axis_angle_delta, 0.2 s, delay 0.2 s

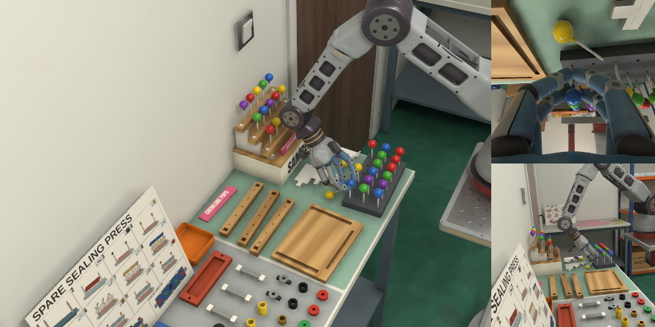R 639 150 71, -61 3 -79, -5 -100 0, 0, tips 18 -7 146, 18 6 146, -18 19 146, -18 -19 146. Base. Camera 158 1352 1350, 41 -61 -68, -86 -51 -7

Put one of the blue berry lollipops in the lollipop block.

gripper: 3.1; thumb: 0.0 -1.6 0.1; index: 0.0 1.8 0.1; middle: 0.0 0.4 0.0; ring: 0.0 -0.4 0.0
